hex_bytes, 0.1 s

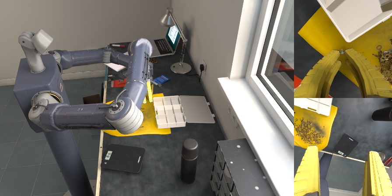R -58 753 966, 0 100 0, 26 0 -96, 110. L -55 1122 1398, 0 100 0, -41 0 -91, 11. Camera 2006, -3 63 78, 100 6 0

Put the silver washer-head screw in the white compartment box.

8008008008008008000028378197268048057E2EC0
